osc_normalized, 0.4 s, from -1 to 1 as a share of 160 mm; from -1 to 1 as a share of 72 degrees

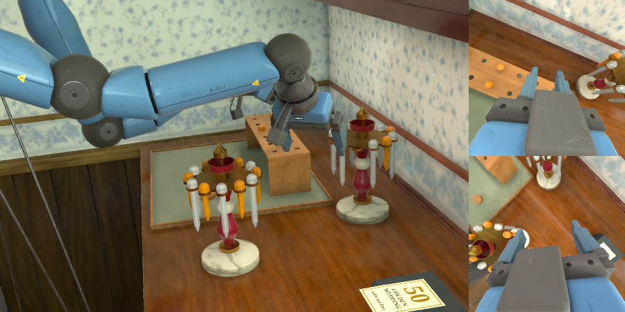R 640 227 276, 2 54 -84, 100 -4 0, 94. L 466 632 224, 57 56 -60, 71 -70 1, 37. Base. Camera 897 -709 637, -38 85 -36, 92 38 -8

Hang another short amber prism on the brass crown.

[0.000, 0.000, 0.000, 0.000, 0.000, 0.000, -1.00, -0.488, 0.195, -0.131, -0.025, 0.027, 0.079, 0.22, 0.000, 0.000, 0.000]
